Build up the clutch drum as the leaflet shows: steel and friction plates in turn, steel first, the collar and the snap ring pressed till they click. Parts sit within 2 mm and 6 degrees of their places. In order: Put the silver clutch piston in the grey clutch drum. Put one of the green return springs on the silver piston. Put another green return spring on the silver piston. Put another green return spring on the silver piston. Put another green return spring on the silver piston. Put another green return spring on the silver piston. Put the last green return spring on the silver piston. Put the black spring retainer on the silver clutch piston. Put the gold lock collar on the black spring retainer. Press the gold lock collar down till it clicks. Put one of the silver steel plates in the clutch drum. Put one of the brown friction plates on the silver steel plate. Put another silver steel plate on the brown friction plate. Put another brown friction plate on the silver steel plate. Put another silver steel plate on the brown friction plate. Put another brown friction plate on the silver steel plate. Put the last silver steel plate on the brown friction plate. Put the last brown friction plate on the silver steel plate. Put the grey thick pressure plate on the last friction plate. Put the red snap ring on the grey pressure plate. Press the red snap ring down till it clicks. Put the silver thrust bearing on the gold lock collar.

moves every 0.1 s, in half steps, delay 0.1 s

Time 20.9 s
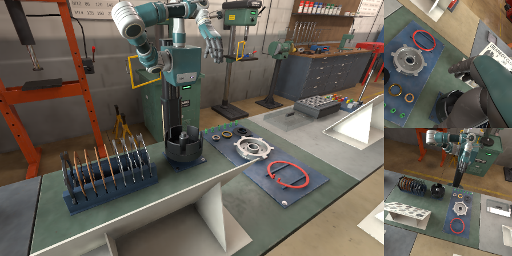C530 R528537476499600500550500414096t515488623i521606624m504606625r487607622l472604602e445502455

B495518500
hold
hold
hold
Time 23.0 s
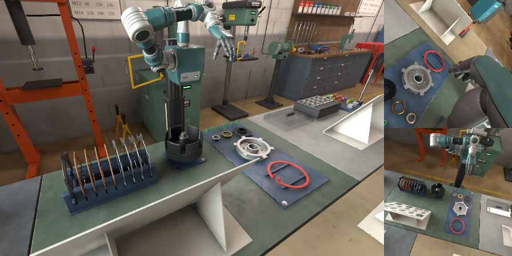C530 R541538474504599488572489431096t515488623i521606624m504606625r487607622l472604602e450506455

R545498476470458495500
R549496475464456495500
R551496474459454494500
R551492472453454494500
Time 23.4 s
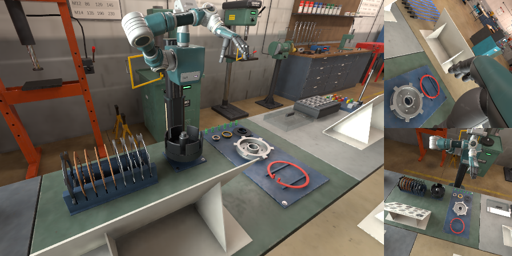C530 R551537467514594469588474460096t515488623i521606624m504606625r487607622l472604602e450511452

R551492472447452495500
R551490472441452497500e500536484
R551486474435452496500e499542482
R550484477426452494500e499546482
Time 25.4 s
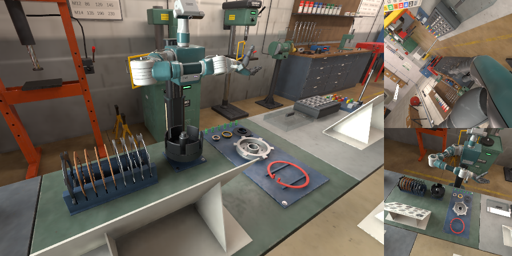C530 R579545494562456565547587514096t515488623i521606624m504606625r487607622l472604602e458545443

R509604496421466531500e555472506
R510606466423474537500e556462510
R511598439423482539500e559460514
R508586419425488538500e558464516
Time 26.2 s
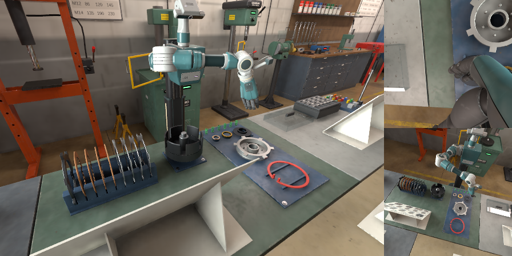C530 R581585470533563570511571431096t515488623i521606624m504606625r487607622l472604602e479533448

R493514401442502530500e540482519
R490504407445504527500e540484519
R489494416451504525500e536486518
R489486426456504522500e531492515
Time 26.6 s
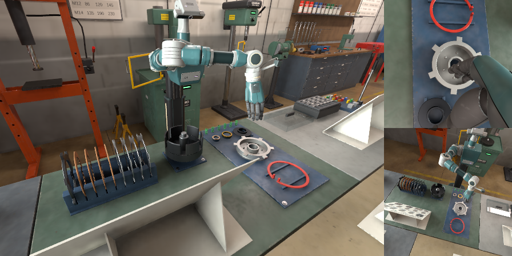C530 R578589448518590538499539408096t515488623i521606624m504606625r487607622l472604602e487529451

R489482435462504520500e529492515
R490480445465506517500e526494514
R492478454471506516500e522496513
R493480467476504512500e519498510
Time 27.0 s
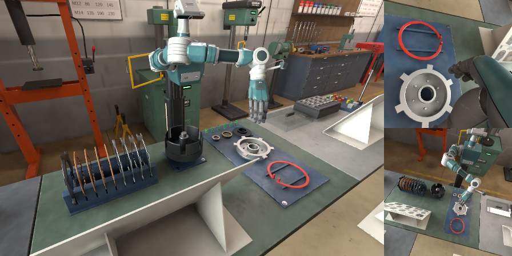C530 R576585433506599513492513401096t515488623i521606624m504606625r487607622l472604602e491527454

R493484475482504509500e514500507
R495488483485504506500
R497490490491502504500
hold
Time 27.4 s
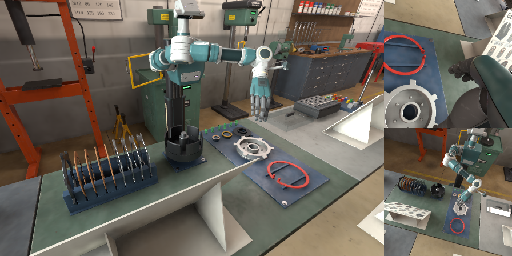C530 R574582427500600501489501401096t515488623i521606624m504606625r487607622l472604602e493527455

hold
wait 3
R500500506
hold
hold
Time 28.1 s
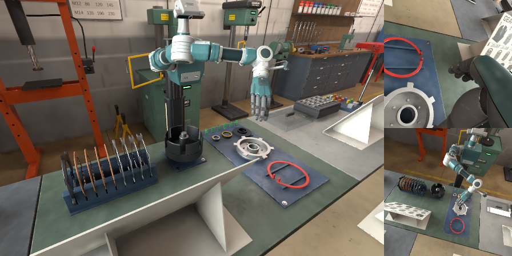C530 R574582427500600500489500401096t515488623i521606624m504606625r487607622l472604602e493526455

R501498504
hold
R501500504t500501501i500499501m500498500r500498500l500499501
R501528502t500507501i500493501m500493500r500493500l500495503
R501562502t500511501i500488501m500488500r500488500l500492504
R501586502t500515501i500486501m500488500r500488500l500492504
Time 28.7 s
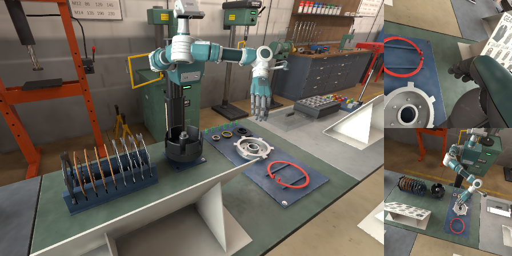C530 R574586427500600500489500401094t515492624i521601625m504602625r488602622l472602604e494529455

R501590502t500508500i500490500m500489500r500489500l501492504
R501590504t500510501i500496500m500498500r500494500
R501586504t500502500i500501500m500499500r500499500l500501500
R501558502t500506500i500498500m500499500r500499500l500499500
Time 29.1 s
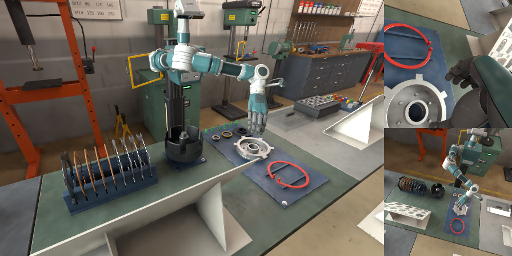C530 R575604427500600500489500401070t515505625i521589626m504591625r488590622l473591609e495538453

R501524502t501517499i500491500m500494500
R499502502t500499500i500500499m500499500r500499500
Ri500502500m500499500r500499500
Ri500504500l499503499
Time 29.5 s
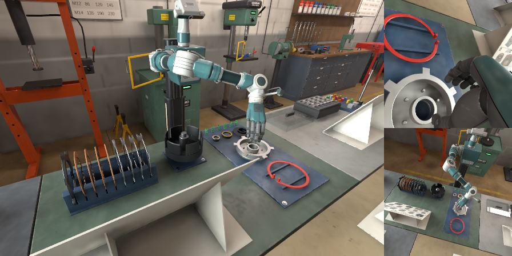C530 R575610427500600500489500401059t516513625i521586625m504589625r488589622l473588610e495540453

hold
R501498502
R500496500
hold
hold
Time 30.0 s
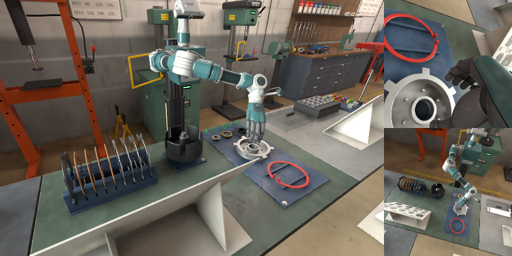C530 R575609427500600500489500401068t515506625i521588625m504589625r488589622l473588609e495540453

hold
R504528507
R505556513
R506574515500498500500
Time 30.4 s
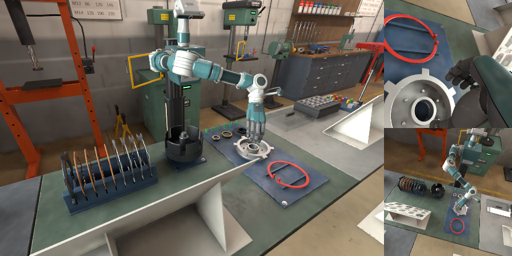C530 R575613427500600500489500401068t515506625i521588625m504589625r488589622l473588609e497543454

R506568515
R505554511
R502536506498500501500
R501518502
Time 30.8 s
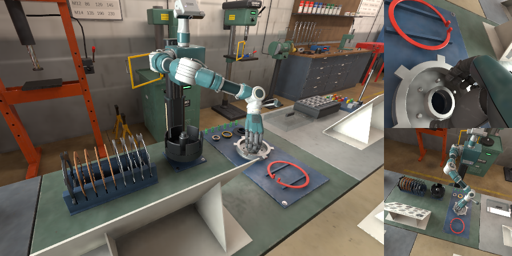C530 R576626429500600500490500401068t515506625i521588625m504589625r488589622l473588609e499549454

hold
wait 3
R499500502t500502500i500498500m500497500r500497500l499500500
Rt500504500i500495500m500495500r500495500l499498500
Rm500495500r500495500l500498500
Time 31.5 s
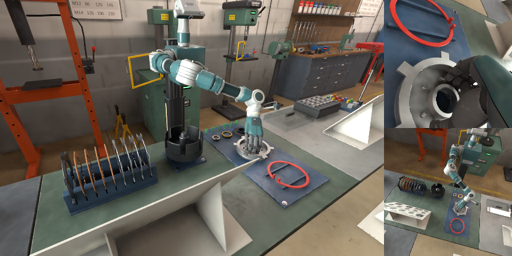C530 R576627429500600500490500401066t515506625i521587625m504587625r488587622l473587610e499550455

Rt500504500i500495500m500495500r500495500l500500499
Rt500503500i500495500m500495500r500495500l499502499
Rt500504500i500495500m500495500r500495500l499503498
Rt500504500i500495500m500495500r499500500l499508498
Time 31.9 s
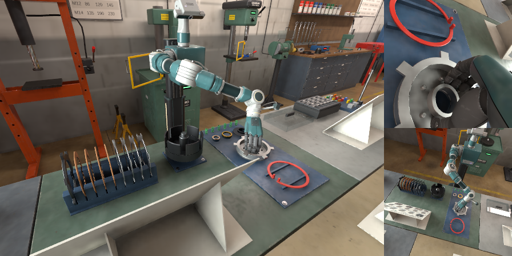C530 R576627429500600500490500401055t515511625i521581625m504581625r488583622l473582611e499550455

Rt500504500i500495500m500495500r500501500
Rt500499500i500495500m500495500
Rt500507499m500498499r500499500
Rt501526495i500487498m500493498r500497500l500499500
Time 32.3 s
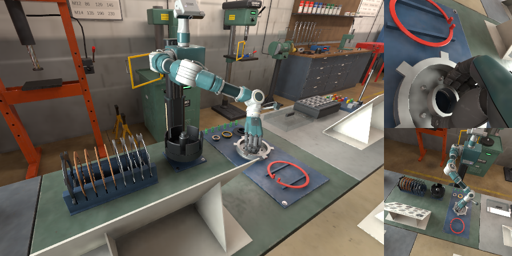C530 R576627429500600500490500401049t515513625i521577626m504577625r487583622l472590609e499550455

Rt503544487i499479495m500489497r500494499
Rt504547483i499475493m500487496r501493499l500498501
Rt504547483i499473492m501484496l500497501
Ri499472492
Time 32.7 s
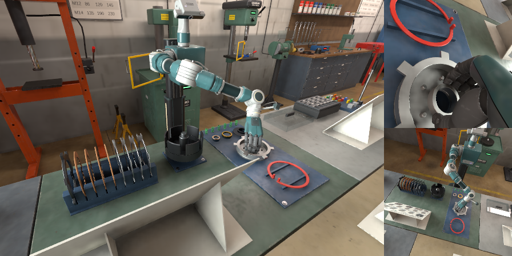C530 R576627429500600500490500400046t516516624i521576626m504577625r487583621l472588610e499550455

Rl500499500
Rt504546482
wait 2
R499476502l500499500
R492452502
R472426497499506498500m500483495r500494500
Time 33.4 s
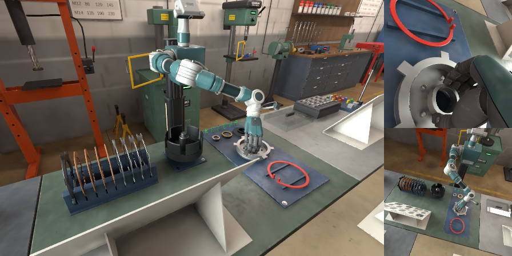C530 R576625430500600500490500400045t516517624i521577626m504578626r488578621l472586610e498548454

R447412495500512500500t503545483r500495500l500499500
R430406493500516500500
R423408491500516500500r500495499
R419412492500518500500r500495499l500499500
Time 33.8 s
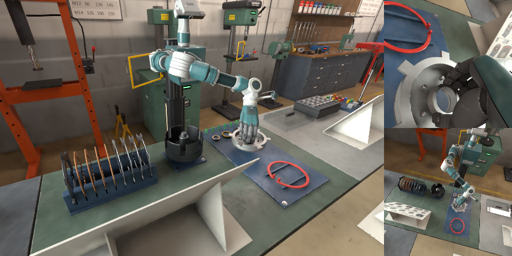C530 R565609428500600500482500402045t516517624i521577626m503578626r488572621l472585610e486537450

R417418491500518500500
R413428492500516500500
R407442491501514502500r500497500
R400458489501512502500
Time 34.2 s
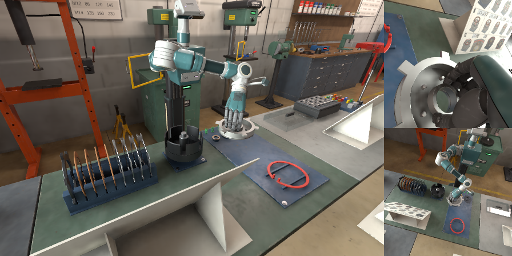C530 R547595425501600500471500404045t516517624i521577626m503578626r488569620l472584610e470528447

R396472488501512502500
R389484486501510502500
R387490486500510500500
R385494487500510500500
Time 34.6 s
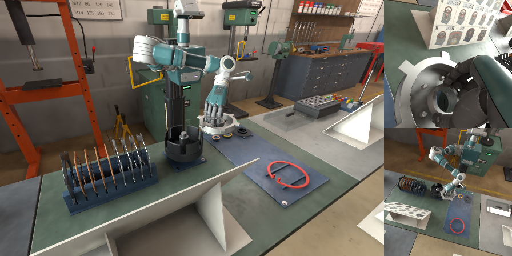C530 R525591422500600500464500407045t516517624i521577626m503577626r488569621l472584610e449527446

R387494488501510502500
R387494488501508502500
R394494488500508500500
R432494493500506500500
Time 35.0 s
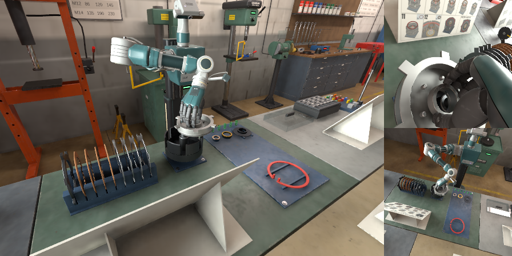C530 R502590419500600500458500409045t516517624i521577626m503577626r488569621l472584610e428530450

R475494500
Rm502482494r500496500l500499500
hold
hold
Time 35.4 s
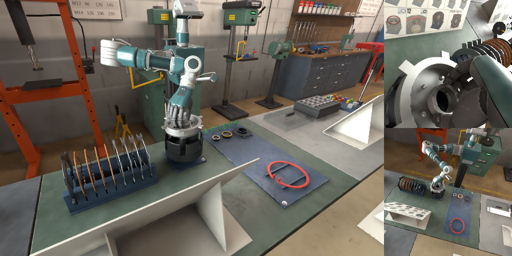C530 R496590418500600500456500410045t516516624i521577626m504577626r488568621l472583610e425530451

hold
R497494503m500482494r500499500
hold
R499494504
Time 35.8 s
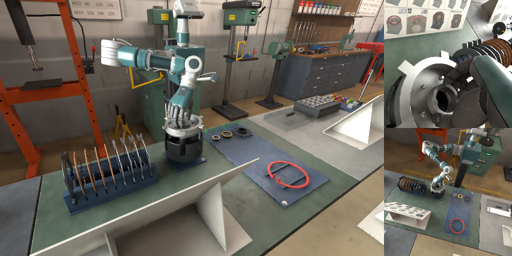C530 R496590418500600500456500410045t516516624i521577626m504577626r487568621l472583610e425530451

hold
R501494504
hold
R503502503501500502500
R505516503502500506500
R504526501
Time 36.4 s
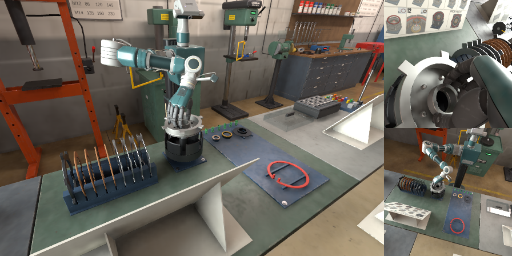C530 R496592418499600501456500410045t516516624i521577626m504577626r487568621l472583610e426531450

R504528501501498504500
R501524502e505508497
R499524504501500502500e505506497
R501516504e501506498
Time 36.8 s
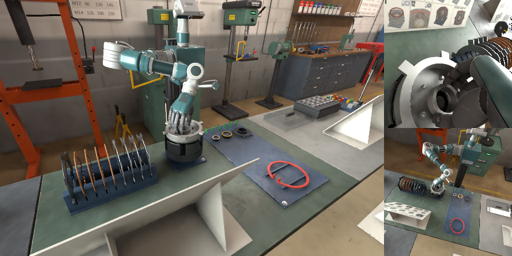C530 R496598418497600501456500410045t516516624i521577626m504577626r487568621l472583610e428533449

Re504502499
hold
hold
hold
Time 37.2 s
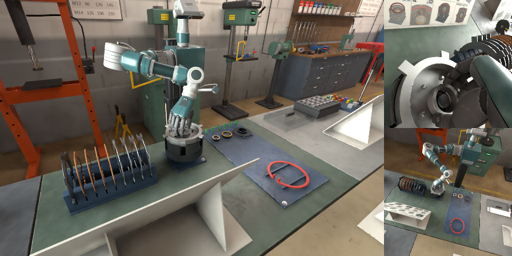C530 R496600418497600502456500410045t516516624i521577626m504577626r487568621l472583610e428533449

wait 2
R503494503
hold
Rt502546483r501499499
hold
Rr501497499
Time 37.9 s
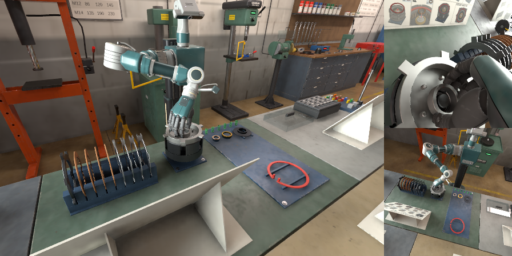C530 R496600418497600502456500410045t515517624i521577626m504578626r488568621l472583610e428533449

R501496504r501495499
R501510504
R501526502
R502540501
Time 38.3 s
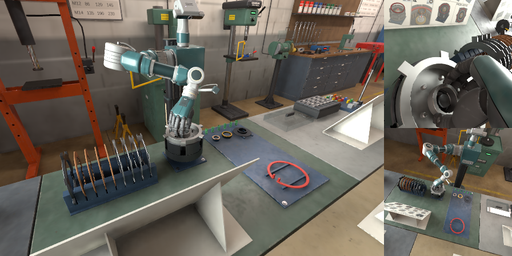C530 R496602418497600501456500410045t514516624i521577626m504578626r488568621l472583610e429534448

R502544501
R503540503
R503534503
R502526501
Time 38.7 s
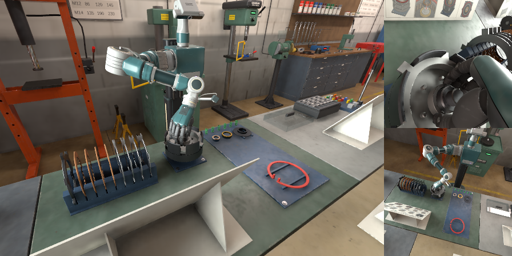C530 R496612418496600502456500410045t515516624i521577626m504577626r488568621l472583610e430538447

R501520502
R501508504
hold
hold
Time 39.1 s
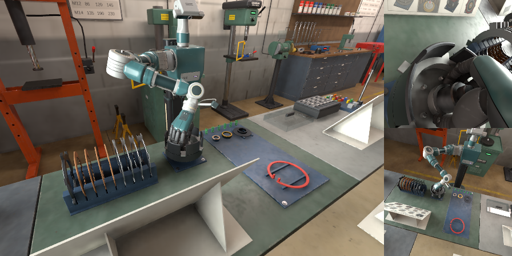C530 R496616418497600501456500410045t515516624i521577626m504577626r488568621l472583610e431540447

R503502503t503536490i499478495m501486496r500497499
Rt501513498i499492499m500495499r500499500
Rt500499500i500501500m500501500r500501500
Rt500499500i500501500m500501500r500502500l500502500
Rt500499500i500502500m500502500r500502500
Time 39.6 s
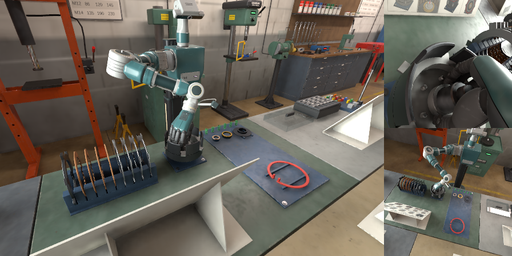C530 R496616418497600501456500410050t514514625i521578626m504579626r487569621l472583610e431540447

R501500504t500499500i500502500m500502500r501502500l500503500
Rt501495500i500505500m500505500r501507500l501503500
Rt501491499i500512499m500511499r501515500l501508498
Ri500514499r500519500l500508497
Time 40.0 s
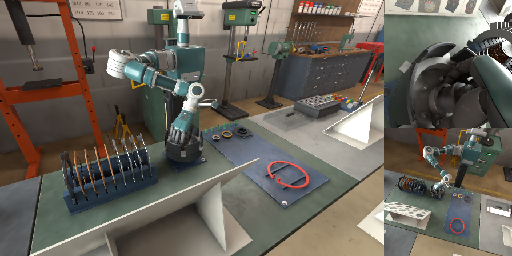C530 R497616418497600502456500410055t515511625i521581626m503583626r488574621l472587610e431540447

Rt500496500i501514499m500504500r500512500l500507498
Ri500505499m501498500r499507500l499503499
Ri500497500l500501500
R501496504t500501500i500493501r500499500l500498501
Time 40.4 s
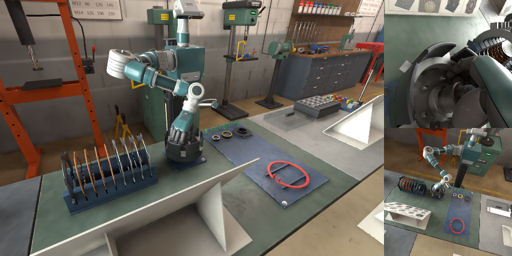C530 R497616418497600502456500410071t515505624i521594624m504588625r488589621l472595607e431540447

R501478504i500494501l500496501
R501456502l500496501
R501436502
R501426504
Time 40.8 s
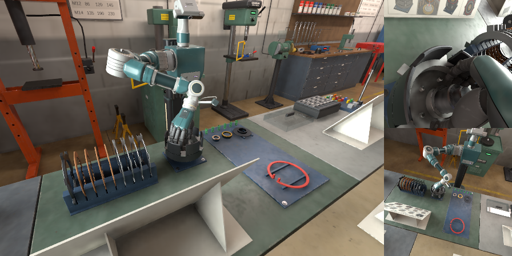C530 R496610418497600502456500410066t515506624i521588625m504588625r488588621l472590609e429537448

R501416504l500499501e488462511
R501418504
R501444504l500500501
hold
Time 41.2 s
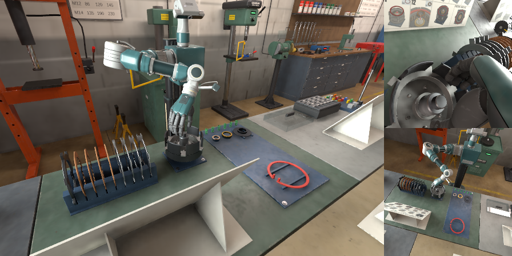C530 R496594418497600501456500410066t515506624i521588625m504588625r488588621l472589609e428530450

R501496502
hold
hold
Rt500498500i500503500m500501500r500498500
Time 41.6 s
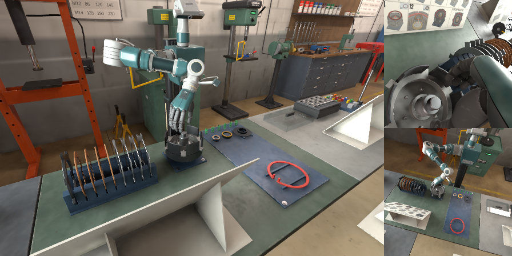C530 R496593418497600501456500410066t515506624i521588625m504588625r488588621l473588610e428530450

Rt500492501i501509501m500506501r500484496l501494501
Rt500486500i502511501m501512501r501459478l504469496
Rt500485499i503514499m502516500r502457459l507451475
Rt500489498i502509498m502513499r502470455l505460453
Rr501490470l502483457
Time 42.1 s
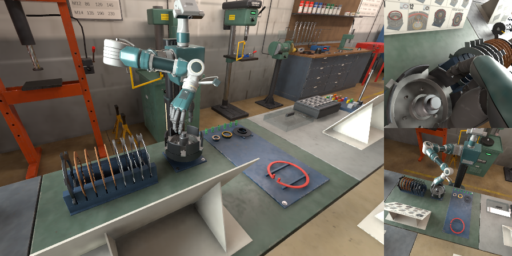C530 R496593418497600501456500410096t515491624i523602625m506601626r489544590l478545597e428530450

Rl499501475
Rr500500497l500502491
R504500509500498500500t500502501i500497501m500497500r500501495l500501496
R521500540501490502500t500508501i500491501m500491500
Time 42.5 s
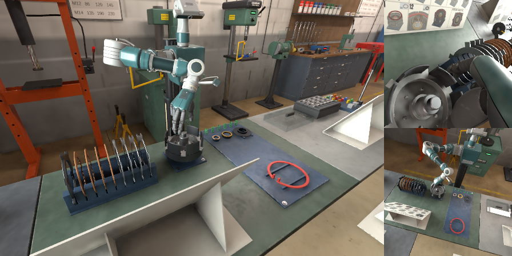C530 R497593418497600502456500410096t515488623i524605625m506606625r490540569l479539561e428530450

R540498574501482504500t500511501i500488501m500488500
R554498596502478506500t500513501i500489500m500488500
R556500597502478508500t500512500i500490499m500488500
R554506597502478508500t500512500i500489500m500488500e568484491
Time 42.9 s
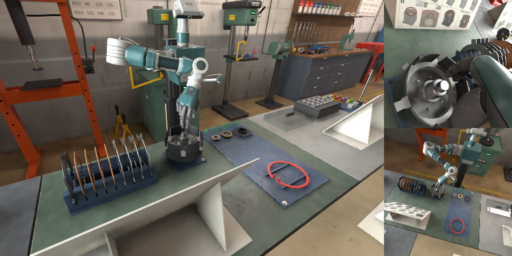C530 R504593432494600501467499405077t515500624i524592626m506593625r490540566l478539560e436528448

R551512594502478508500t500512500i500488500m500488500e568486491
R548524591502478506500t500512500i500488500m500488500e578480496
R546536583502478506500t500511500i500488500m500488500e583478501
R542548574502480506500t500510500i500489500m500489500e581492500
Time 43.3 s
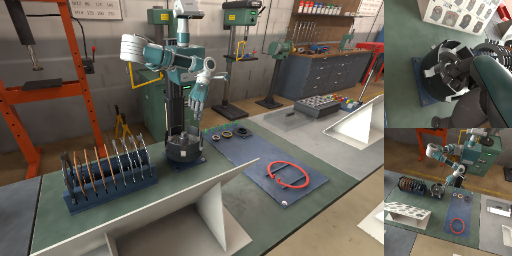C530 R514597451488599501483499402047t515515624i524577625m506578625r490540566l478539560e453524447

R538558569502480506500t500509500i500495500m500495500
R537568565503480505500t500503500i500496500m500496500
R535570561503482505500t500503500
R523546542501488504500t501505499i500495499m500496499r500500499l500500499
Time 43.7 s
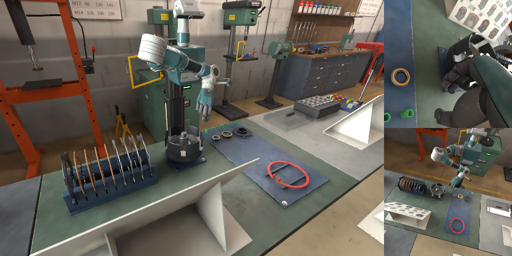C530 R522609464484599500497500400030t515524625i524569626m506569625r490540566l478539560e470529447

Rt500502500i500499500m500499500r501500500l501500500
R501500504i500501500
hold
R501502502t500499500m500501500r499500500
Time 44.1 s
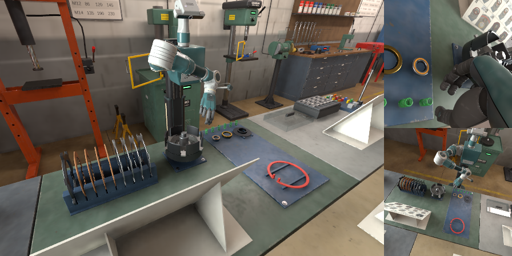C530 R523613468483598500501500400026t515526624i524568625m506568625r491540566l479539559e473531447

R501522502r499500500
R499542502
R496550501
R496546501
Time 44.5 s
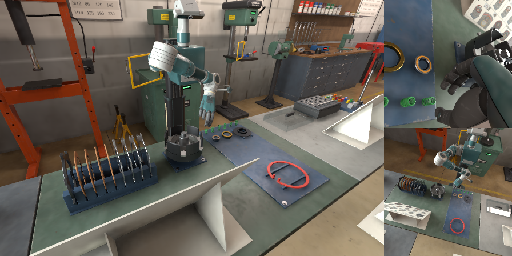C530 R523620467483598500501500400028t515525624i524568625m506568625r490540566l479539560e474535446

R499536502
R501526504
R501514504
hold
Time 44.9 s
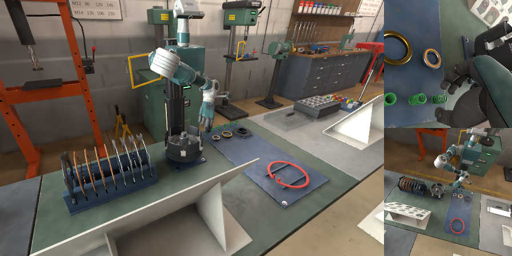C530 R523626468483599500501500400028t515525624i524568625m506568625r490540566l479539560e476539446

hold
hold
Rt500505500i500495500m500495500
hold
Rt500505500i500495500
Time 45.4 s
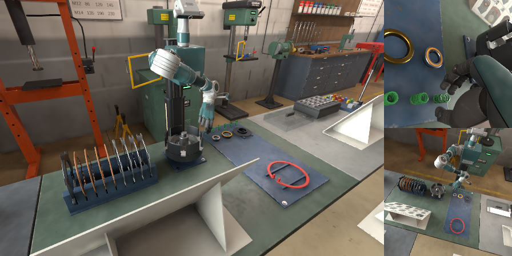C530 R523626468483599500501500400021t515528624i524565625m506565625r490540566l479539560e476539446

Rt500504500i500495500m500495500
Rt500504500i500495500m500495500
Rt500504500i500495500m500495500
Rt500504500i500494500m500495500
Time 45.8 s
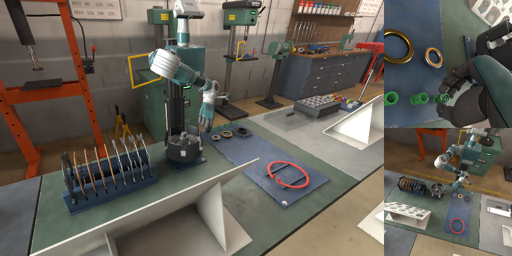C530 R523626468483599500501500400011t515533624i524559626m506559625r490540566l479539560e476539446

Rt500504500i500494500m500495500
Rt500499500i500499500m500495500
R501500502t500503499i499498499m500499499
Rt501508497i499496498m500498498r500500498l500500499
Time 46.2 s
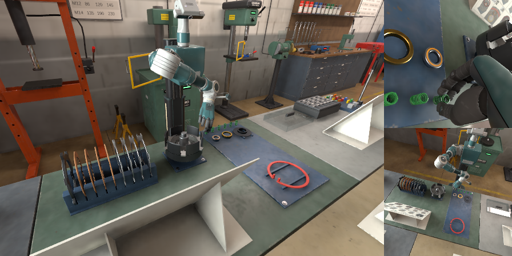C530 R523626467483599500501500400008t515533625i524557626m506556625r490540566l479539560e476539446

Rt501511497i499495498r500500497l500500497
hold
Rt500508498m499497499r500500497l501500497
Rr500500497l501501497
